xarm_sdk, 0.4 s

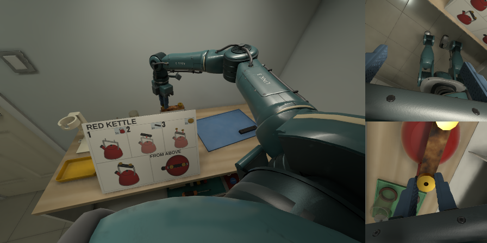R 581 -263 199, 0 0 -100, -99 -11 0, 26. L 357 215 499, 0 0 -100, 0 -100 0, 110. Base. Head -34 43. Camera 98 -47 566, 60 -41 -68, -57 -82 0
right.set_servo_cartesian([581.3, -263.4, 199.2, -179.9, 0.3, -83.4])
right.set_gripper_position(198)
left.set_servo_cartesian([356.7, 215.3, 498.9, 180.0, -0.1, 0.1])
left.set_gripper_position(850)
base.move(0.0, 0.0, 0.0)
head.move(-34.4, 43.0)

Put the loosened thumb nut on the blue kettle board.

right.set_servo_cartesian([581.7, -263.5, 202.8, -179.7, -0.2, -32.5])
right.set_gripper_position(122)
left.set_servo_cartesian([356.8, 215.4, 498.9, 180.0, -0.1, 0.1])
